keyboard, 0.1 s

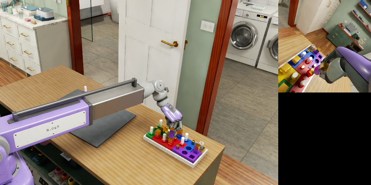R 207 825 1041, 0 100 0, 83 0 -56, 17, tips 15 32 121, 24 63 123, 6 65 122, -8 28 65, -17 31 57. Base. Camera 982, 3 52 86, 100 -5 0

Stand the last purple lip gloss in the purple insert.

> d19 s14 e1 x14
